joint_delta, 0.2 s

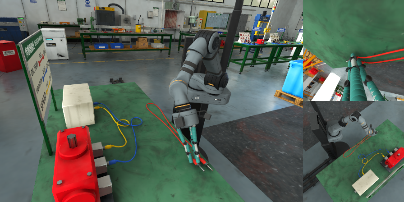R joints -17 60 35 112 48 45 -46, 609 -103 30, 48 29 -83, -70 -45 -56, 18. Torso joints 661. Base. Camera 1120 -276 539, -89 -3 -45, -6 100 6

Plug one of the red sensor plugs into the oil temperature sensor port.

R515467454492452486628483
